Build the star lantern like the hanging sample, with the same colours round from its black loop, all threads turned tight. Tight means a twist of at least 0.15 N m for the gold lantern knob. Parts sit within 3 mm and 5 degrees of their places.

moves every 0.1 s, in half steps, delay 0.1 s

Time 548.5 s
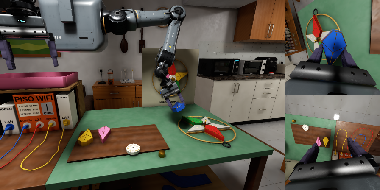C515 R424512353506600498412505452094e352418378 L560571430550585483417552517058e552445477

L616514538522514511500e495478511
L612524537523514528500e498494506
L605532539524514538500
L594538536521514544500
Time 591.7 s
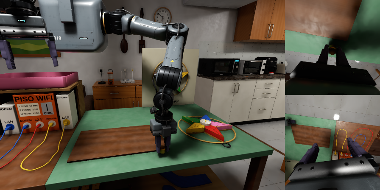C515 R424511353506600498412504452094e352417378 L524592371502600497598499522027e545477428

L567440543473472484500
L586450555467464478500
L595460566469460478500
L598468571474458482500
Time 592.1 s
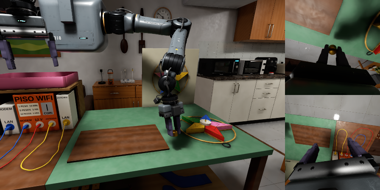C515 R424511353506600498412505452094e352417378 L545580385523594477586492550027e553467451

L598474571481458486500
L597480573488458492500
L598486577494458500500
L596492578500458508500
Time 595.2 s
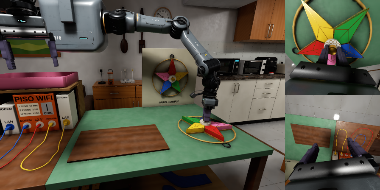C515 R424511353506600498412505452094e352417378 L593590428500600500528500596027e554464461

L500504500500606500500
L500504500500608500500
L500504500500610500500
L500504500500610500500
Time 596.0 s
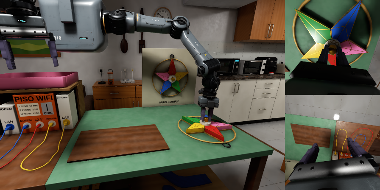C515 R424511353506600498412505452094e352417378 L593590428500600500591500458027e554464462

L500504500500608500500
L500504500500608500500
L500504500500610500500
L500504500500608500500
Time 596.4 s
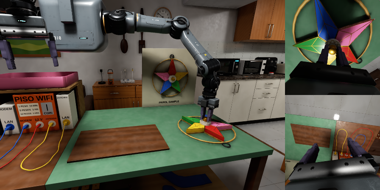C515 R424511353506600498412505452094e352417378 L593590428500600500531500405027e554464462

L500504500500608500500
L500504500500610500500
L500504500500610500500
L501504498500608500500
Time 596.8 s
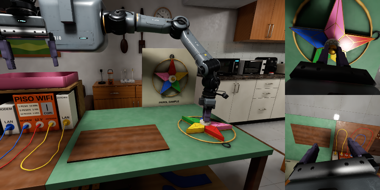C515 R424511353506600498412505452094e352417378 L593590428500600500451500413027e554464462

L501504498500608500500
L501504498501608498500
L500504500501608498500
L500504500500610500500
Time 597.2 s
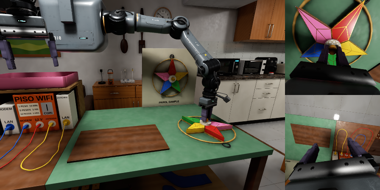C515 R424511353506600498412505452094e352417378 L593590428500600500406500466027e554464461

L500504500500610500500
L501504498500608500500
L501504498500608500500
L500504500500602500500
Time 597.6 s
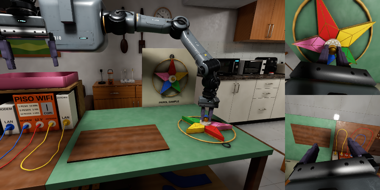C515 R424511353506600498412505452094e352417378 L593590428500600500411500545027e554464461

L500504500500564500500
hold
L500504500500504500500
hold
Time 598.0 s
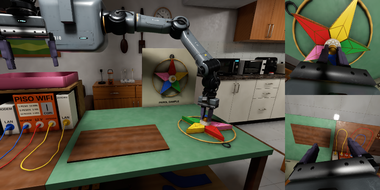C515 R424511353506600498412505452094e352417378 L593590428500600500434500575027e554464461

L500500500500500500500
hold
hold
hold
L500500500500500500513
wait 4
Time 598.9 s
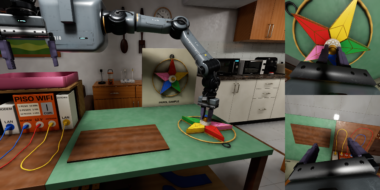C515 R424511353506600498412504452094e352417378 L593590428500600500434500575040e554464461

hold
L500500500500496500500
L500500500500462500500
L500502500500416500500
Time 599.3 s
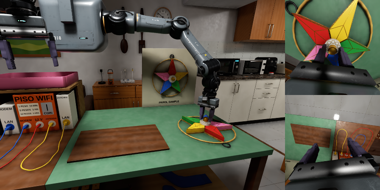C515 R424511353506600498412504452094e352417378 L593590428500600500425500567040e554464461

L500500500500392500500
L500498500500388500500
L500496500500386500500
L500496500500384500500
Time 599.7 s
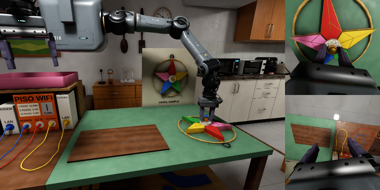C515 R424511353506600498412505452094e352417378 L593590428500600500401500489040e554464462

L500498500500386500500
L500500500500386500500
L500500500500386500500
L500500500500386500500
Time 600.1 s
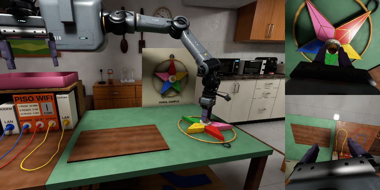C515 R424511353506600498412504452094e352417378 L593589428500600500445500416040e554464462

L500500500500386500500
L500500500500386500500
L500500500500386500500
L500500500500386500500
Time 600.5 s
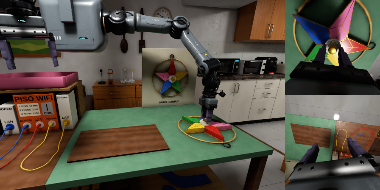C515 R424511353506600498412505452094e352417378 L593589428500600500539500408040e554464462

L500500500500386500500
L500500500500386500500
L500500500502386501500
L498500499502386501500
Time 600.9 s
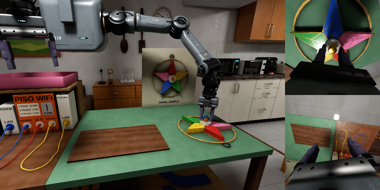C515 R424511353506600498412505452094e352417378 L593589428500600500596500471040e554464462

L498500499500386500500
L500500500500386500500
L502500501500386500500
L501500498500386500494
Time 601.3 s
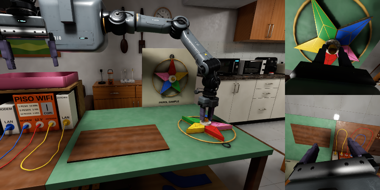C515 R424511353506600498412504452094e352417378 L593589428500600500589500545040e554464462

L500500500500386500500
L500500500500390500500
L500500500500426500500
L500500500500470500500
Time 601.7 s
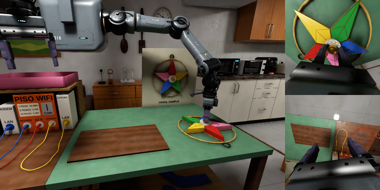C515 R424511353506600498412504452094e352417378 L593589428500600500533500594038e554464462

hold
L500500500500500500492
hold
L500500500500500500492
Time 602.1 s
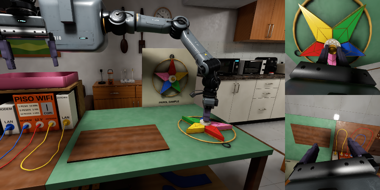C515 R424511353506600498412504452094e352417378 L593589428500600500533500595028e554464462

hold
L500500500500500500492
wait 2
L500502500500550500500
L500504500500598500500
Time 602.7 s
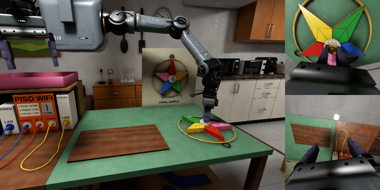C515 R424511353506600498412505452094e352417378 L593589428500600500555500583027e554464462

L500504500500612500500
L500504500500614500500
L500504500500616500500
L500504500500616500500
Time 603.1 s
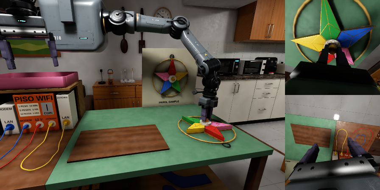C515 R424511353506600498412505452094e352417378 L593589428500600500599500512027e554464462

L500504500500616500500
L500504500500616500500
L500504500500616500500
L500504500500616500500
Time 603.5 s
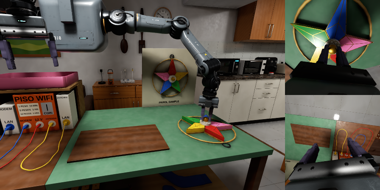C515 R424511353506600498412505452094e352417378 L593590428500600500573500432027e554464462

L500504500500616500500
L500504500500616500500
L500504500500616500500
L500504500500616500500
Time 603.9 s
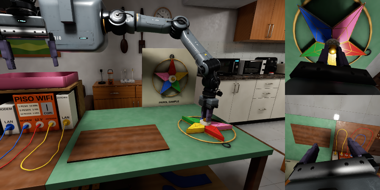C515 R424511353506600498412505452094e352417378 L593590428500600500494500400027e554464462

L500504500500614500500
L500504500500616500500
L500504500500616500500
L500504500500616500500
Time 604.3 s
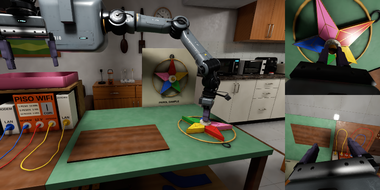C515 R424511353506600498412505452094e352417378 L593590428500600500420500440027e554464462

L500504500500616500500
L500504500500616500500
L500504500500614500500
L500504500500616500500
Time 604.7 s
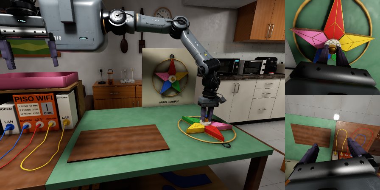C515 R424511353506600498412505452094e352417378 L593590428500600500401500512027e554464462

L500504500500616500500
L500504500500608500500
L500504500500568500500
hold
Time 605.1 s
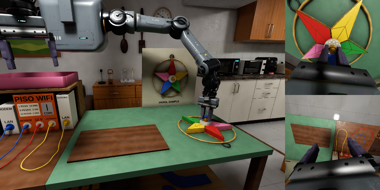C515 R424511353506600498412505452094e352417378 L593590428500600500434500575027e554464462

hold
hold
L500500500
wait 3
L500500500500500500513
hold
hold
